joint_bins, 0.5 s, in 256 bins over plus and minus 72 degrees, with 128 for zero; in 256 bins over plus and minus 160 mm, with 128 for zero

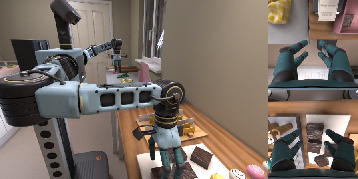R joints 108 89 -110 94 82 -89 -86, 409 -547 84, 0 -15 -99, -1 99 -15, 64, tips 19 -40 131, 19 40 131, -19 40 131, -19 -40 131. L joints 112 81 -90 126 -74 105 -42, 357 304 201, 0 0 -100, 0 -100 0, 28, tips 19 22 131, 19 -22 131, -19 -22 131, -19 22 131. Torso joints 663. Base. Camera 262 -785 420, 21 91 -35, 98 -22 1

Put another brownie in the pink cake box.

128 128 128 128 128 128 128 146 128 128 128 128 128 128 128 128 128 128 128 128 128 128 128 128 128 128 128 63 128 128 128 128 128 128 128 128 128 128 128 128 128 128 128 128
